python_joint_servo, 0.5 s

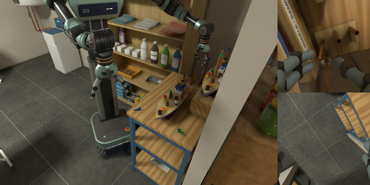R joints 46 -18 63 -13 -110 -82, 615 -88 350, 0 0 -100, 0 100 0, 126, tips 0 -75 146, 12 74 147, -12 74 147. L joints -8 64 77 61 -75 -1, 379 641 236, 1 9 -100, -99 -17 -3, 32, tips 0 25 146, 12 -24 147, -12 -24 147. Torso joints 929. Base. Camera 1173 -185 785, -73 30 -62, 39 92 0
right.servo_j([0.796, -0.308, 1.107, -0.227, -1.918, -1.426])
right.gripper.move(0.126)
right.move_thumb(0.000, -0.075, 0.146)
right.move_index(0.012, 0.074, 0.147)
right.move_middle(-0.012, 0.074, 0.147)
left.servo_j([-0.132, 1.116, 1.336, 1.064, -1.306, -0.023])
left.gripper.move(0.032)
left.move_thumb(0.000, 0.025, 0.146)
left.move_index(0.012, -0.024, 0.147)
left.move_middle(-0.012, -0.024, 0.147)
torso.move(0.929)
base.move(0.000, 0.000, 0.000)

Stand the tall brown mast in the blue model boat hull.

right.servo_j([0.796, -0.307, 1.106, -0.226, -1.917, -1.426])
left.servo_j([-0.072, 1.173, 1.067, 1.128, -1.256, -0.441])
